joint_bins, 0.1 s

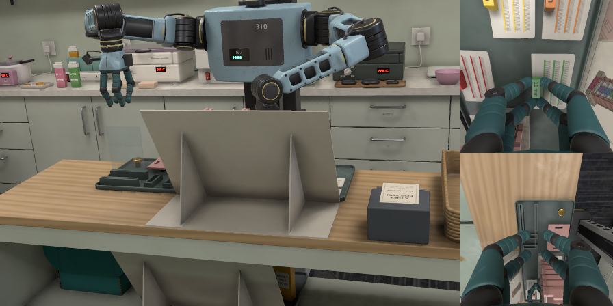R joints 110 56 -99 95 -78 96 39, 493 -277 233, 0 0 -100, -100 -1 0, 16, tips 19 -16 131, 19 16 131, -19 16 131, -19 -17 131. L joints 91 35 -108 93 -91 72 60, 495 139 39, 1 0 -100, 100 2 1, 8, tips 19 12 130, 19 -13 131, -19 -5 131, -19 6 130. Torso joints 730. Base. Camera 1896 513 555, -90 -31 -30, -30 95 -7

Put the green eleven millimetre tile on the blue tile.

129 128 126 128 129 128 128 37 128 128 128 128 128 128 128 128 128 128 128 128 135 136 124 150 125 127 141 0 128 128 128 128 129 127 128 129 128 128 127 128 128 128 128 128
